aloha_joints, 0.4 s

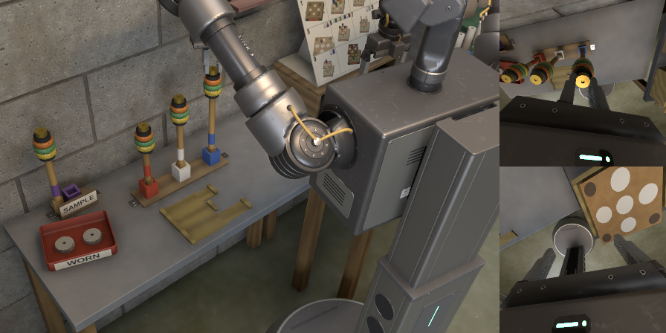R joints 144 26 -126 140 -49 25 -163, 358 -199 1046, 0 0 -100, 0 -100 0, 110. L joints 130 19 -128 95 -64 35 -30, 552 205 1057, 0 0 -100, -20 -98 0, 24. Torso joints 690. Base. Camera -554 767 1850, 62 -39 -68, -49 -87 6
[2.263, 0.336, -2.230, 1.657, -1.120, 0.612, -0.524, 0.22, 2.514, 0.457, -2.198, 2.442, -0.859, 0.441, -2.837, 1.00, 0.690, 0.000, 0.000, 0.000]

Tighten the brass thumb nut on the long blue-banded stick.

[2.270, 0.331, -2.244, 1.661, -1.106, 0.617, -1.466, 0.00, 2.514, 0.457, -2.198, 2.443, -0.858, 0.439, -2.835, 1.00, 0.690, 0.000, 0.000, 0.000]
